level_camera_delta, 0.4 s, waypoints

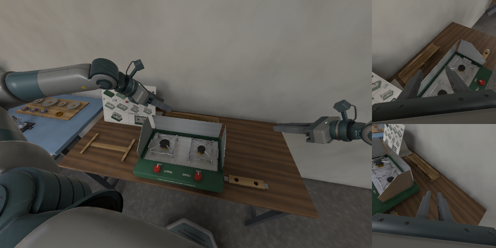R 413 416 381, -40 64 65, 85 0 52, 20. L -98 359 471, 56 73 39, 58 -2 -81, 68. Base. Head 23 46. Camera 707, 0 72 69, 100 0 0

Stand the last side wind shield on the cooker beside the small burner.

R499499500 L443523485508516489503 B500500500 E500500
